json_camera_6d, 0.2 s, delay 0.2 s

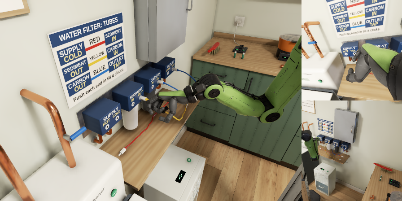R 14 63 717, -53 85 0, -76 -48 44, 15, tips 17 26 107, 17 68 108, 6 44 74, -10 40 66. Base. Camera 701, -1 -82 -57
{"arm": {"position": [0.014, 0.063, 0.717], "rotation": [-0.372, -0.231, -0.899, -0.762, -0.477, 0.438], "gripper": 0.015, "thumb": [0.017, 0.026, 0.107], "index": [0.017, 0.068, 0.108], "middle": [0.006, 0.044, 0.074], "ring": [-0.010, 0.040, 0.066]}, "base": [0.000, 0.000, 0.000]}

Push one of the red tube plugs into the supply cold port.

{"arm": {"position": [0.015, 0.063, 0.716], "rotation": [-0.370, -0.232, -0.899, -0.763, -0.476, 0.437], "gripper": 0.015, "thumb": [0.017, 0.026, 0.107], "index": [0.017, 0.069, 0.108], "middle": [0.006, 0.044, 0.075], "ring": [-0.010, 0.040, 0.066]}, "base": [0.029, -0.001, -0.085]}
